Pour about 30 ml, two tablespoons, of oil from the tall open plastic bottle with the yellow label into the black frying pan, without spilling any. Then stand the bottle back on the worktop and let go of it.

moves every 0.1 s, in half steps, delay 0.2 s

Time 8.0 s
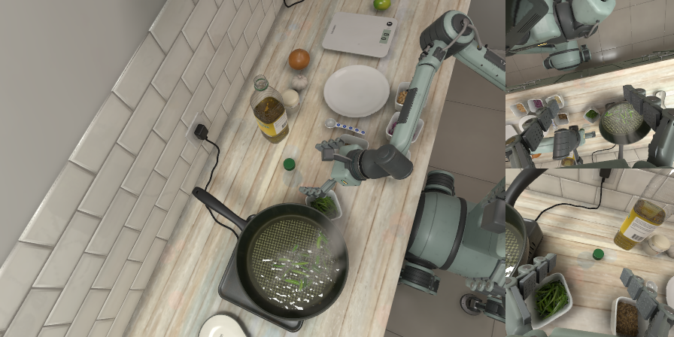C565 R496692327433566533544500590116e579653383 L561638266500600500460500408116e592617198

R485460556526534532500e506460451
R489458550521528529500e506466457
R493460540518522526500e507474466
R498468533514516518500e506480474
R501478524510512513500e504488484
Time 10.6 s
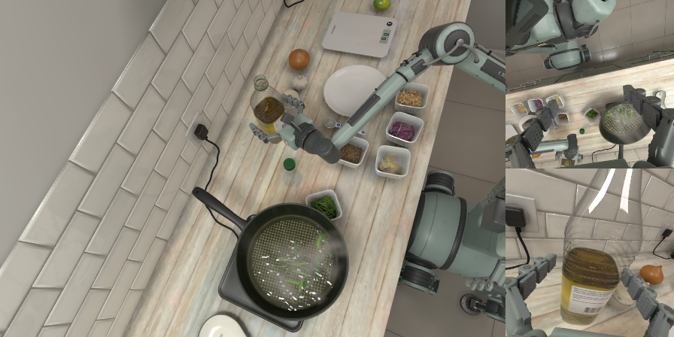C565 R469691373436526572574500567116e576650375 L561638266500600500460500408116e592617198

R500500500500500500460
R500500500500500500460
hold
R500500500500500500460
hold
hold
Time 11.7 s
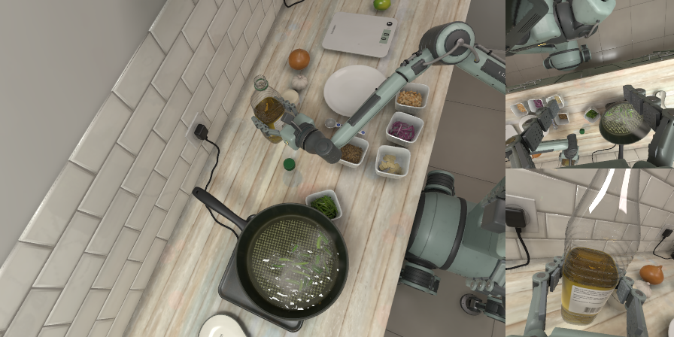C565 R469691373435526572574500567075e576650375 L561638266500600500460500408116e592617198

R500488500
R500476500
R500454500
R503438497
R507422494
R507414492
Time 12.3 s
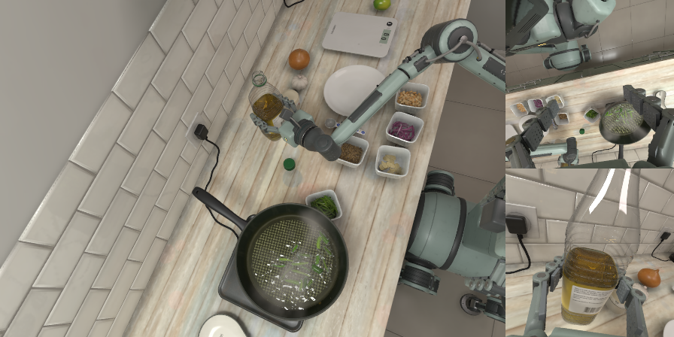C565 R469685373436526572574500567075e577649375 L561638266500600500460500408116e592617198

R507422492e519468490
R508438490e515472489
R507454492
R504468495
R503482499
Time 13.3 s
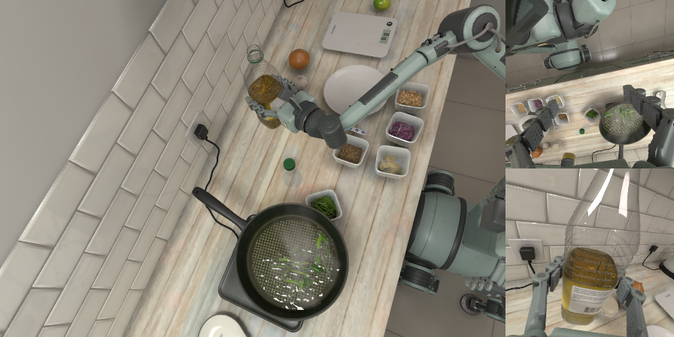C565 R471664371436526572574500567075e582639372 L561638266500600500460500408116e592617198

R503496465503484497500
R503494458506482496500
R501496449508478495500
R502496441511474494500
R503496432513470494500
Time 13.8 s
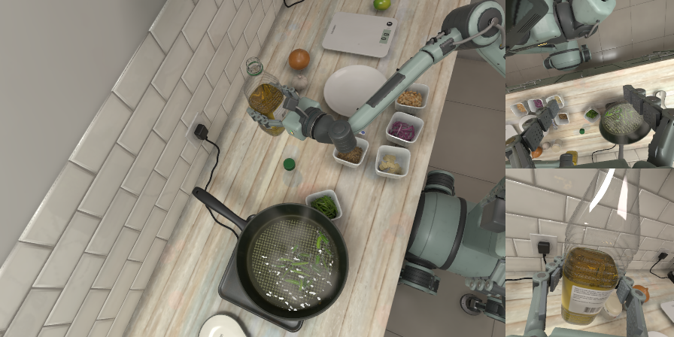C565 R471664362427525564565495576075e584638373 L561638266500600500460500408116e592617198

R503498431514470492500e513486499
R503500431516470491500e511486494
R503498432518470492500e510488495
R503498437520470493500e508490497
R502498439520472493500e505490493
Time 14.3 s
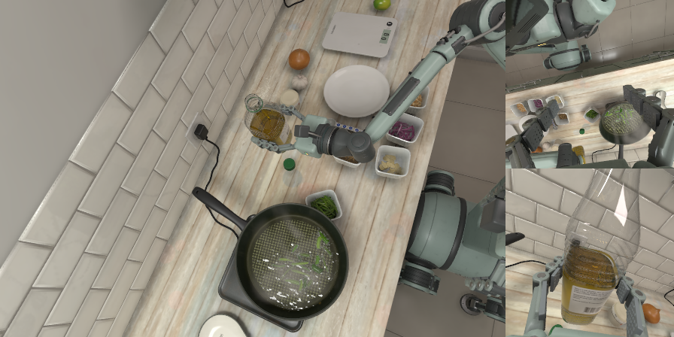C565 R472664344413523544540480589075e587635373 L561638266500600500460500408116e592617198

R503500441522474493500e504490491
R504500446526476495500e502492488
R502502449527478496500e503492486
R503502454527478496500e502490484
R503502454529480496500
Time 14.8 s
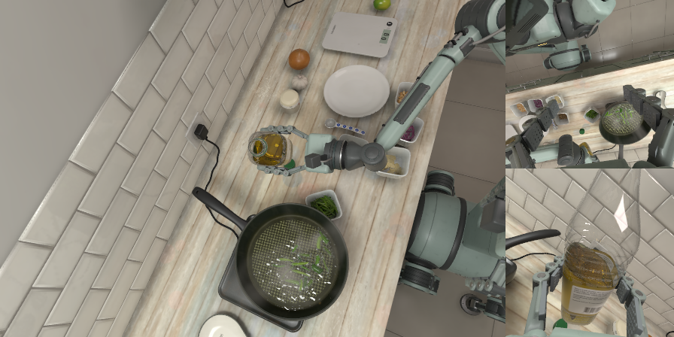C565 R472665328406521526516458589075e588633371 L561638266500600500460500408116e592617198

R504500457531482497500
R503502460532484495500
R502502467533484498500
R502502473534486500500
R502502479534490500500e505486472
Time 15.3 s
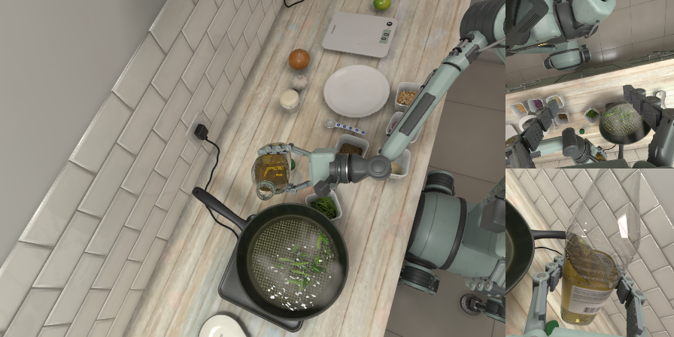C565 R472666316403519515499434575075e588630366 L561638266500600500460500408116e592617198

R503502482536492501500e505486470
R503502486535494503500e503488471
R503502493533496504500e502490473
R501502496531498503500e502492473
R501502498529500503500
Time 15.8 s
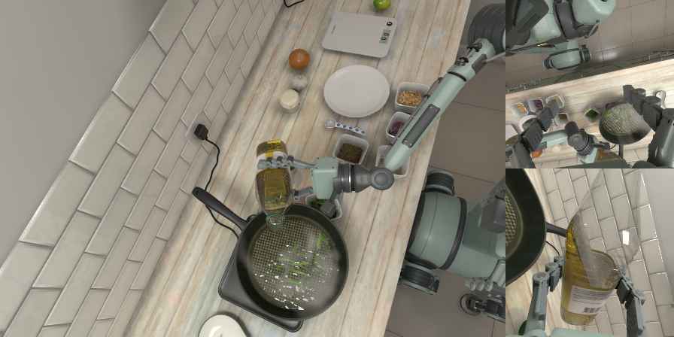C565 R473668311402513512495413549076e589627359 L561638266500600500460500408116e592617198

R501500498525500501500
R502500501523500502500
R502498501518500503500
R502498501516500502500
R500498500514500501500
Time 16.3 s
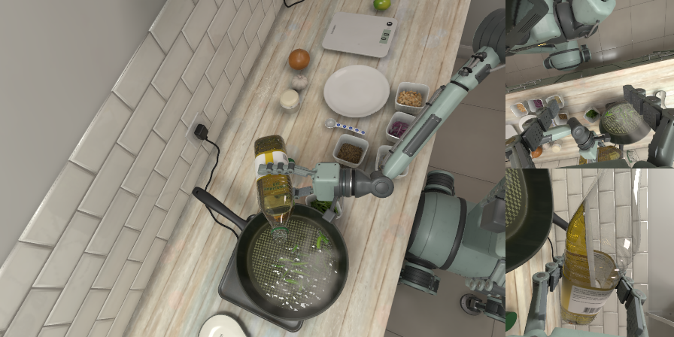C565 R473669310401507514497404527076e589626354 L561638266500600500460500408116e592617198

R501498498511500500500
R503498499508500501500
R502498501506500500500
R500498500506500500500
R500498500e502496490
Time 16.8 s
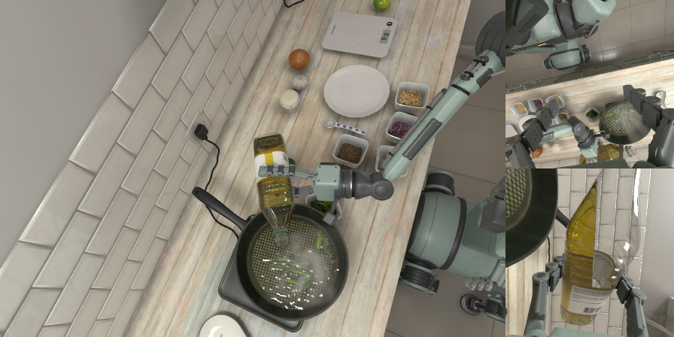C565 R473669310401505514498402518076e589625351 L561638266500600500460500408116e592617198

R502498501
hold
R502496501502500501500
hold
hold
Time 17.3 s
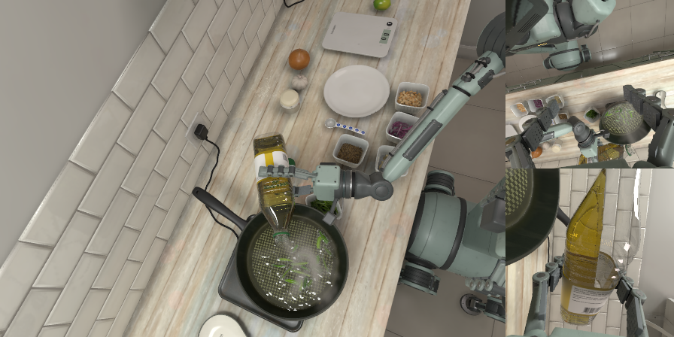C565 R473670311401504514498401515076e589625350 L561638266500600500460500408116e592617198

hold
hold
hold
R503496499
hold
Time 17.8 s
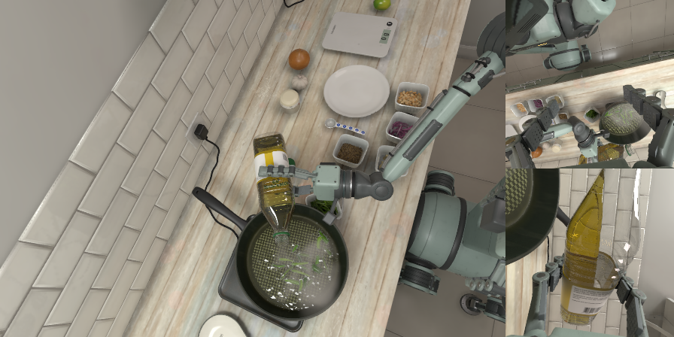C565 R473669311401504514498401515076e590625350 L561638266500600500460500408116e592617198

hold
hold
hold
hold
hold
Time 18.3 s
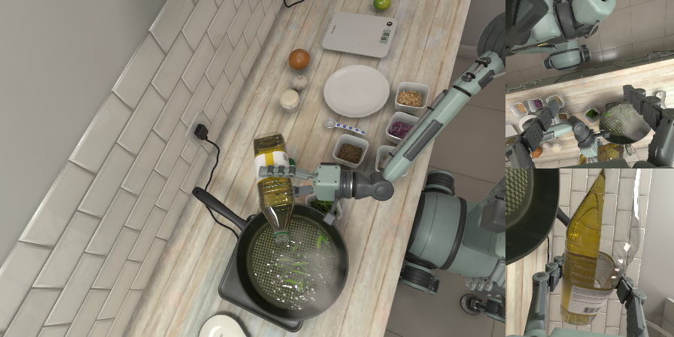C565 R473669310401504514498401515076e590625350 L561638266500600500460500408116e592617198

hold
hold
hold
R500496500502500501500
R500496500504500501500
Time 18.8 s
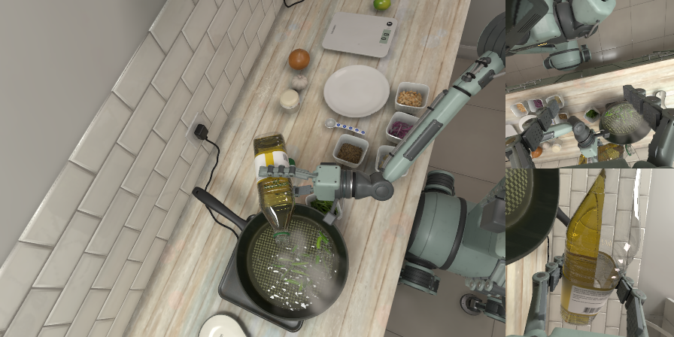C565 R473669311401504514498401515076e590625350 L561638266500600500460500408116e592617198

R503498499506500500500
R503498499508500501500
R500496500508500501500
R500496500506500500500
R502496501506500500500
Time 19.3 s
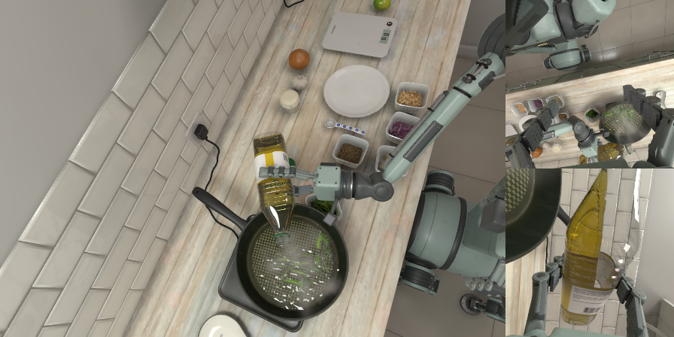C565 R473669310401503514499401511076e590624349 L561638266500600500460500408116e592617198

hold
hold
R500496500502500501500
hold
hold
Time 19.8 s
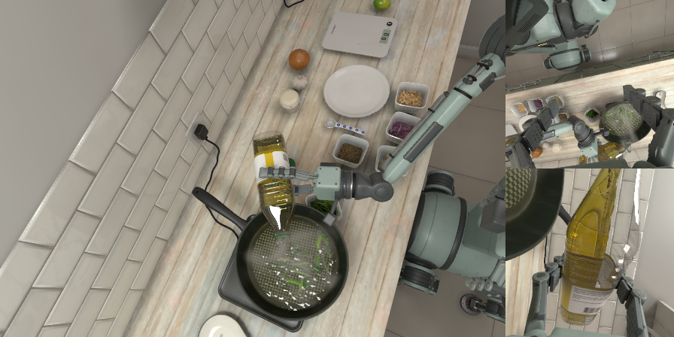C565 R473669311401502514499400508076e590624348 L561638266500600500460500408116e592617198

hold
hold
hold
hold
hold
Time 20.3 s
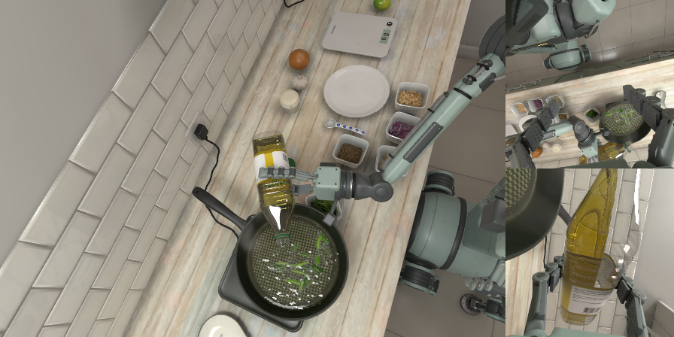C565 R473669310401502514499400507076e590624348 L561638266500600500460500408116e592617198

hold
hold
hold
hold
hold
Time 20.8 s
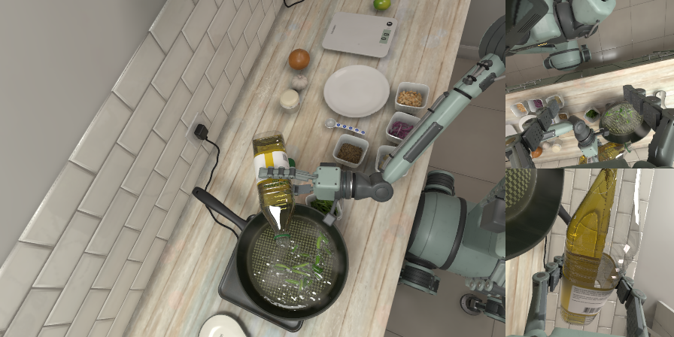C565 R473669310401502514499400507076e590624348 L561638266500600500460500408116e592617198

hold
hold
hold
hold
hold
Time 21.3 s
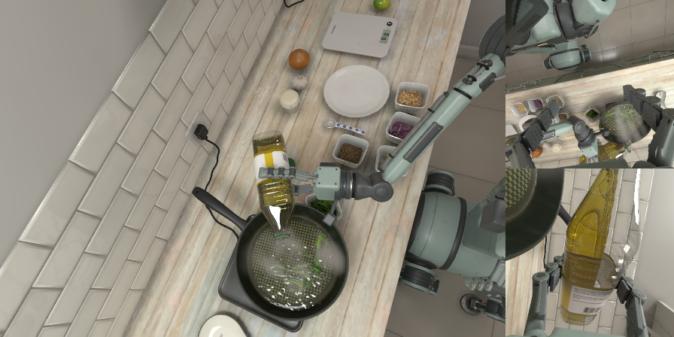C565 R473669311401502514499400507076e590624348 L561638266500600500460500408116e592617198

hold
hold
hold
hold
hold
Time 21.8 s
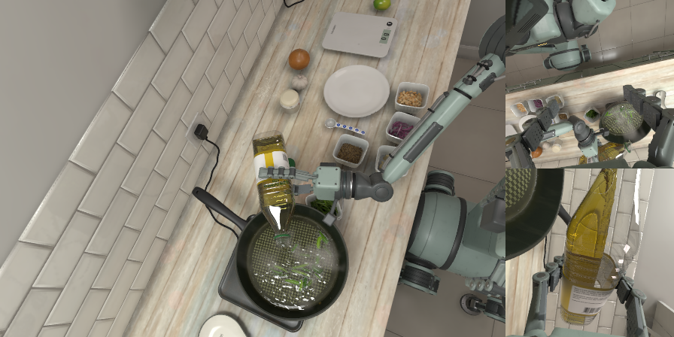C565 R473669311401502514499400507076e590624348 L561638266500600500460500408116e592617198

hold
hold
hold
hold
hold
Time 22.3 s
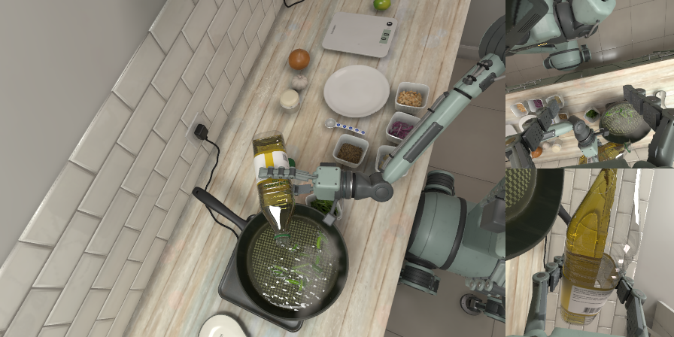C565 R473669311401502514499400507076e590624348 L561638266500600500460500408116e592617198

hold
hold
hold
hold
hold
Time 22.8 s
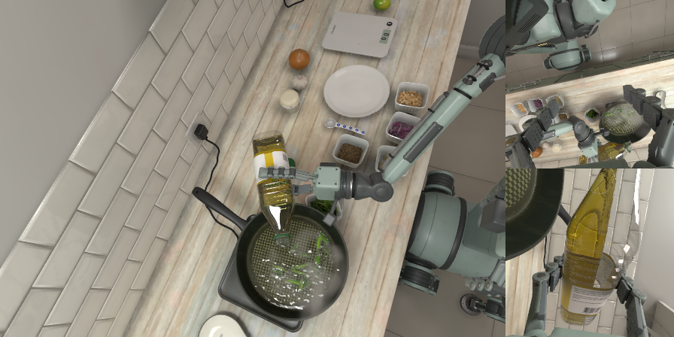C565 R473669311401502514499400507076e590624348 L561638266500600500460500408116e592617198

hold
hold
hold
hold
hold
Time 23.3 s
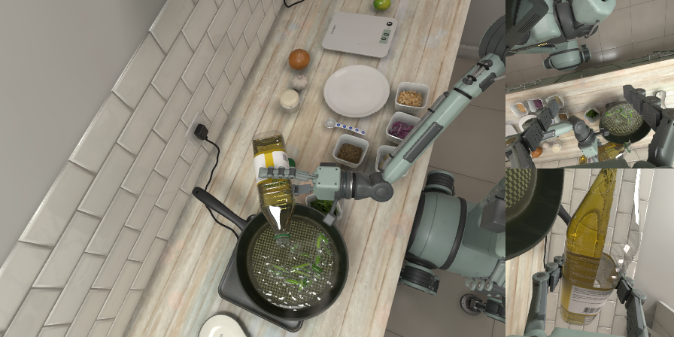C565 R473669310401502514499400507076e590624348 L561638266500600500460500408116e592617198

hold
hold
hold
hold
hold
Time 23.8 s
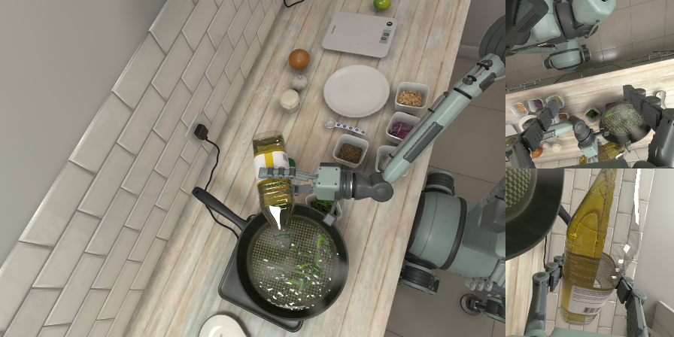C565 R473669310401502514499400507076e590624348 L561638266500600500460500408116e592617198

hold
hold
hold
R502498501494500500500
R502498501487500499500
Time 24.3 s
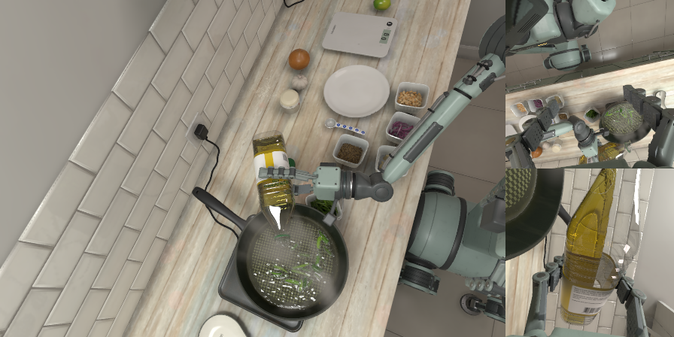C565 R473669310401502514499400507076e590624348 L561638266500600500460500408116e592617198

R502496501484500498500
R501496498479500498500
R501494498474500496500e500504517
R500494500469500497500
R502490501467500498500
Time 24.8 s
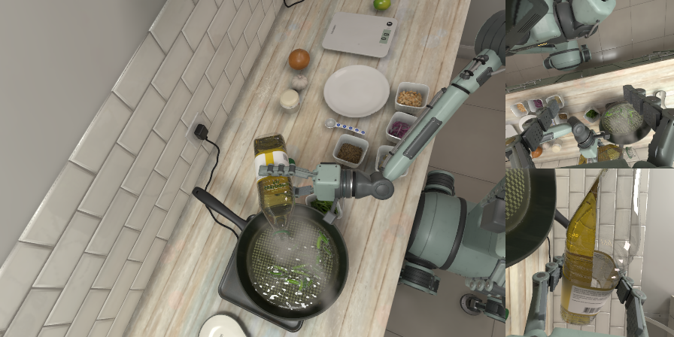C565 R473669310401506514497403523076e589625352 L561638266500600500460500408116e592617198

R501490503467502496500
R500492504467502496500e500506523
R502490507468504498500e500506523
R501492513468506498500e499508525
R500492517468508500500e499508525
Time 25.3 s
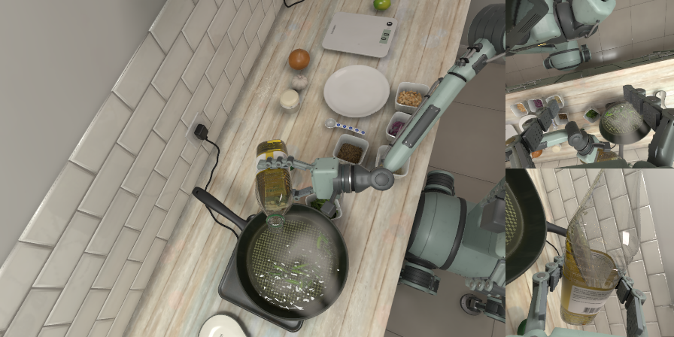C565 R473668311402514512494416553076e589627359 L561638266500600500460500408116e592617198

R500492523468510500500e500508523
R500490528468512500500e501508524
R501492535470514501500e500510522
R500490539471516504500e499510519
R499490542473520504500e498508516
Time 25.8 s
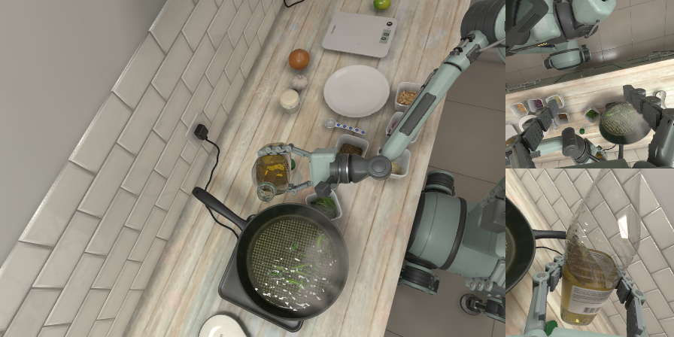C565 R472666318403519516500437578075e588630366 L561638266500600500460500408116e592617198

R500492545473520504500e499508514
R501494548473520504500e499508514
R500492549474522507500e499508513
R501492552476524508500e498508510
R502494556476526506500e496508509
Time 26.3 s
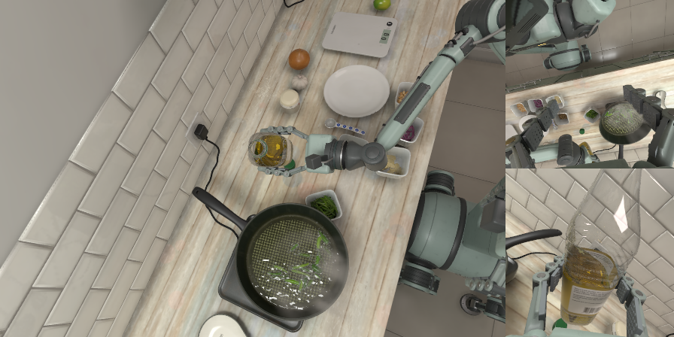C565 R472665330407522528518462591075e588633371 L561638266500600500460500408116e592617198

R501494558478528507500e495508507
R502494561480528507500e496506505
R503496563484530507500e495506502
R504496568486532508500e494508500
R503498570486532508500e491508496
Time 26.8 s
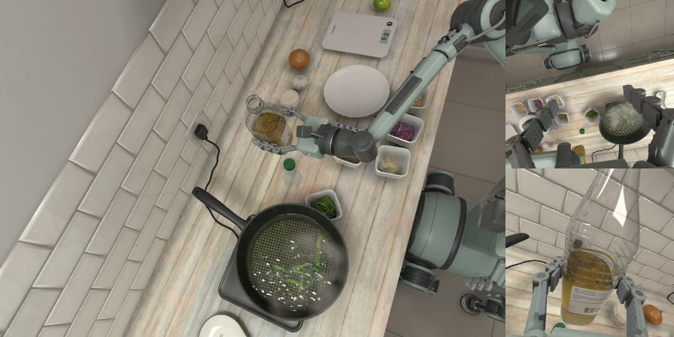C565 R472664346415524546543484589075e587635374 L561638266500600500460500408116e592617198

R502500572489532506500e489510496
R502514572491534507500e484516496
R501534569493532508500e479524498
R498558551496520505500e477530504
R494574528497508501500e479532509
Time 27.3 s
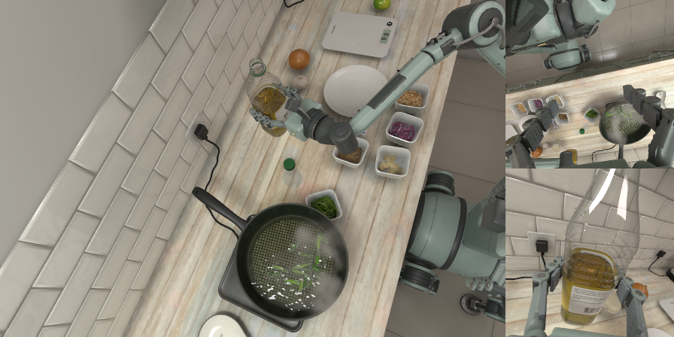C565 R473667366431525568570497572075e584638374 L561638266500600500460500408116e592617198

R496576511e480530507
R497564503e483526504
R500552500500500500500e487520501
R501538498
R503524499
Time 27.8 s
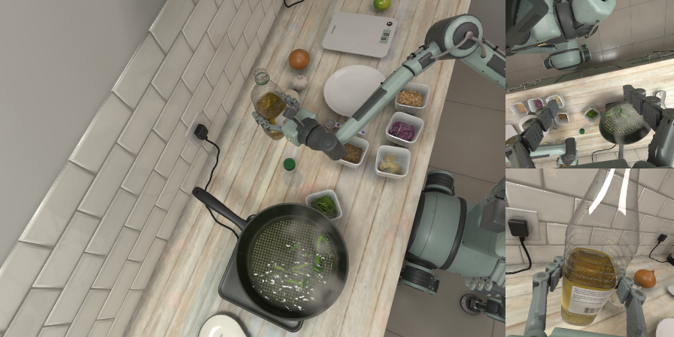C565 R471686372435525572574499567075e578646375 L561638266500600500460500408116e592617198

R501512498
hold
hold
R503500499498500499540
R503500499498500499540
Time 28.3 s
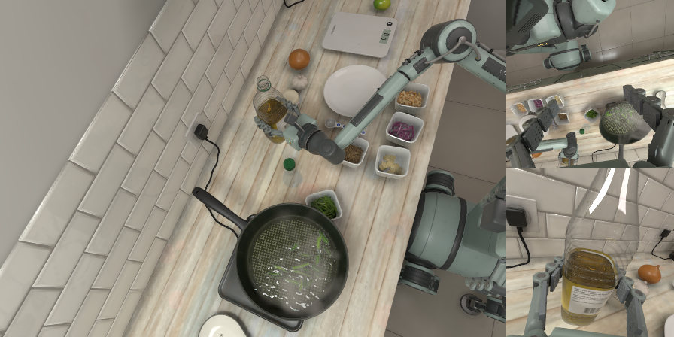C565 R471691372435525572574500567075e577649375 L561638266500600500460500408116e592617198

R501500498498500499540
R500500500500500500540
R500502500500500500540
R500502500
hold
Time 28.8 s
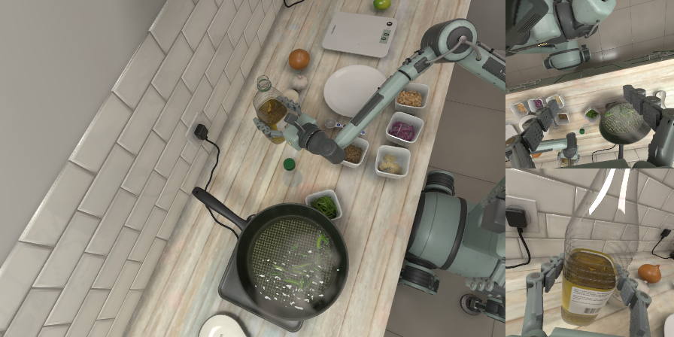C565 R471691372435525572574500567084e577649376 L561638266500600500460500408116e592617198

hold
R503500499
R510498491
R519494479
R530488467
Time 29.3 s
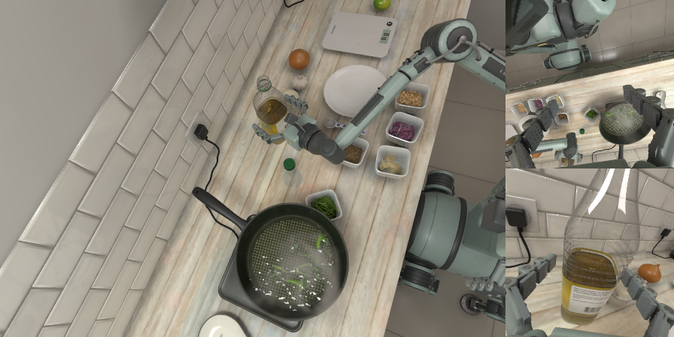C565 R471691372435526572574500567116e577649376 L561638266500600500460500408116e592617198

R539482455
R547474445
R551468440e514466475
R548466443
R540468451
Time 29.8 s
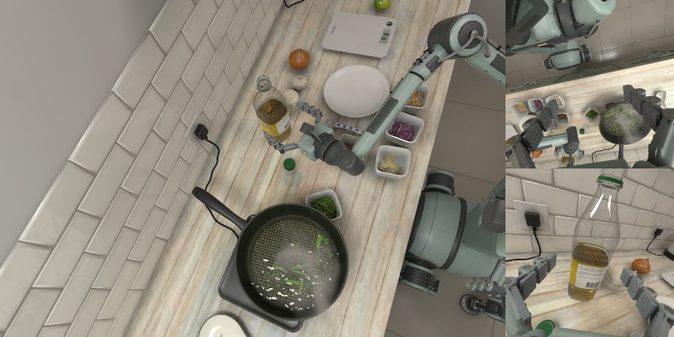C565 R482686360435525571574500567116e579645374 L561638266500600500460500408116e592617198

R528474466
R519482478
R509490488
hold
R500500500
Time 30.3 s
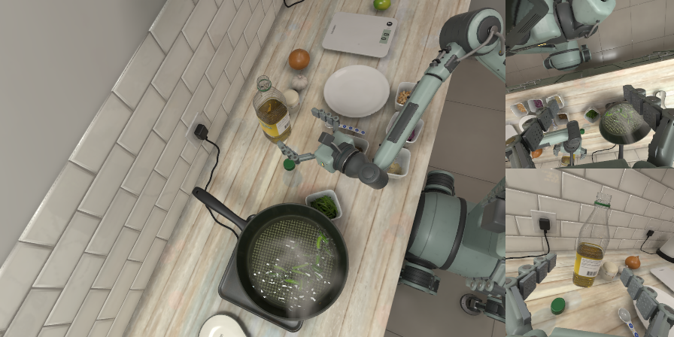C565 R490679350435526572574500567116e582638369 L561638266500600500460500408116e592617198

hold
hold
hold
hold
hold
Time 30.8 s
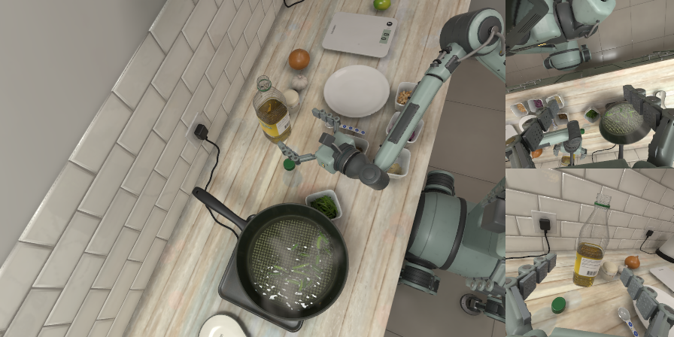C565 R491679350435526572574500567116e582638368 L561638266500600500460500408116e592617198

hold
hold
hold
hold
hold
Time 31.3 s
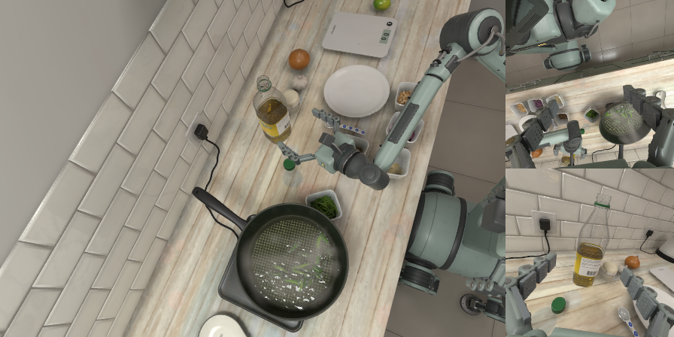C565 R490679350435526572574500567116e582638368 L561638266500600500460500408116e592617198

hold
hold
hold
hold
hold
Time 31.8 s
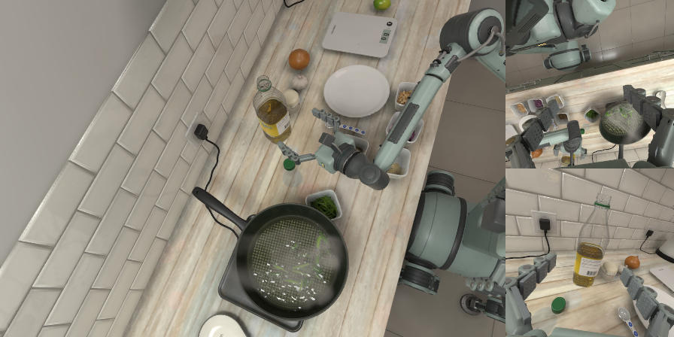C565 R490679350435526572574500567116e582638368 L561638266500600500460500408116e592617198

done
